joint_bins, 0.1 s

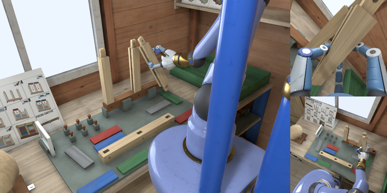R joints 79 40 44 129 -53 -41 69, 564 -203 1051, 95 11 -28, 20 -93 32, 49, tips 0 -27 146, 29 20 147, -31 19 147. Torso joints 580. Base. Camera -272 500 1519, 67 -52 -53, -63 -78 -3

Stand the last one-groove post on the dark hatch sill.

130 137 130 117 123 126 139 62 128 128 128 128 128 128 128 128 128 128 128 128 128
